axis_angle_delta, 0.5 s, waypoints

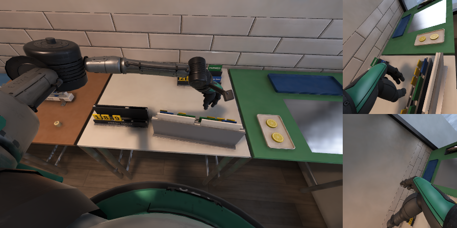R 336 -362 605, 66 75 6, 74 -64 -21, 96, tips 15 -12 123, 21 106 124, 4 106 125, -13 107 122, -28 104 102. L 475 -32 171, -4 2 -100, -83 56 4, 17, tips 15 -31 125, 24 -63 126, 6 -63 125, -10 -40 66, -21 -39 59. Base. Head 15 53. Camera 72 19 612, 58 16 -80, 26 -97 0

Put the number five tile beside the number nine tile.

right position: 0.0 0.0 0.0
left position: 2.6 -11.3 -5.2; rotation: 0.01 0.00 1.00 36.7; gripper: 1.8; thumb: 0.0 0.0 0.0; middle: 0.0 0.0 0.0; ring: 0.0 0.0 0.0; little: 0.0 0.0 0.0
base: 0.0 0.0 0.0
head: -0.1 -0.1
